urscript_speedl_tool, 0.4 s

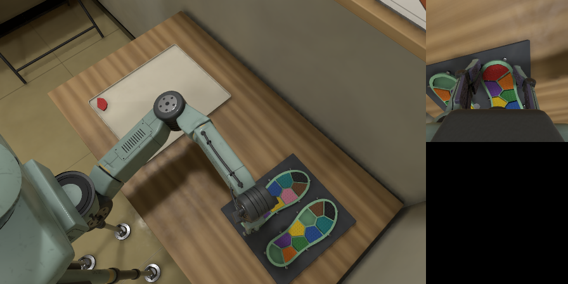R 99 916 140, 0 100 0, -39 0 92, 65. Base. Camera 962, 0 91 40, 100 0 0

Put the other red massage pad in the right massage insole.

speedl(in_tool([0.088, 0.176, -0.035, 0.00, -0.01, -0.41]), a=5)
rq_move(160)
set_base([0.000, 0.000, 0.000])
